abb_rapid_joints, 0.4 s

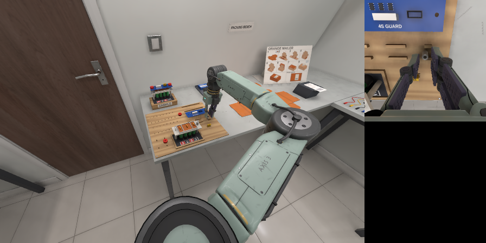R joints 52 102 -92 81 -78 91 4, 803 -111 41, -1 0 -100, 42 -91 0, 21. Torso joints 591. Base. Head 4 44. Camera 238 6 518, 72 5 -70, 7 -100 0
MoveAbsJ [51.7,102.0,-91.6,80.7,-77.7,90.6,3.8], vmax, fine, tool0;
g_MoveTo 20.8;
Set_torso [590.8];
Set_base [0.0,0.0,0.0];
Set_head [4.3,44.1];

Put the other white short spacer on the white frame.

MoveAbsJ [52.1,101.0,-92.4,81.6,-78.8,89.1,4.2], vmax, fine, tool0;
Set_base [0.0,0.1,0.0];
Set_head [4.1,44.1];
